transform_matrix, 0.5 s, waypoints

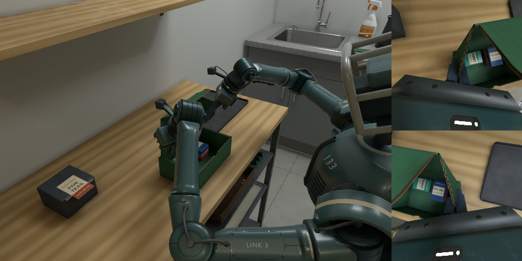R 541 -163 1025, 53 17 -83, 34 -94 2, 3. L 562 83 1026, 50 -25 -83, -48 -87 -3, 2. Base. Camera 160 676 1558, 38 -74 -55, -89 -46 0
right matrix: 0.775 0.338 0.534 0.541 0.292 -0.941 0.172 -0.163 0.560 0.022 -0.828 1.025; gripper: 0.003
left matrix: 0.720 -0.484 0.497 0.562 -0.416 -0.875 -0.249 0.083 0.556 -0.028 -0.831 1.026; gripper: 0.002
base: 0.000 0.000 0.000

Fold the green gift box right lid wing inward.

right matrix: 0.778 -0.006 0.628 0.534 -0.007 -1.000 0.000 -0.147 0.628 -0.004 -0.778 1.020; gripper: 0.004
left matrix: 0.780 -0.156 0.606 0.553 -0.131 -0.988 -0.087 0.069 0.612 -0.012 -0.790 1.021; gripper: 0.004
